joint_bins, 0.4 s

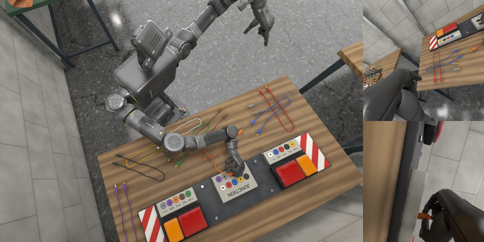R joints 97 -2 -108 60 -159 99 -137, 682 -102 884, 20 -90 -39, 97 12 21, 0, tips 12 37 105, 18 58 108, 6 45 63, -10 43 56, -22 42 51. L joints 21 98 40 105 100 -102 20, 354 452 1137, 0 0 -100, -100 0 0, 72, tips 15 12 123, 15 -106 124, 6 -44 75, -10 -40 66, -21 -39 59. Torso joints 182. Base. Camera 517 -243 1781, -23 21 -95, 75 66 -4

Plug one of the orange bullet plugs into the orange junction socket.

134 123 131 118 143 126 99 0 128 128 128 128 128 128 128 128 128 128 128 128 128 128 128 128 127 128 128 128 127 128 191 128 128 128 128 128 128 128 128 128 128 128 128 128 128 128 128 128 128 128
